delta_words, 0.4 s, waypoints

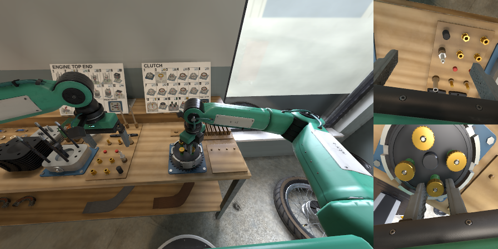R 27 456 361, 1 100 0, 67 -1 74, 30. L -275 345 295, 0 100 1, -100 0 -5, 110. Base. Camera 547, 0 65 76, 100 0 0

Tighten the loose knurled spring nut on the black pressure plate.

R left 1 ccw 51 L tipaway 0 B500500500
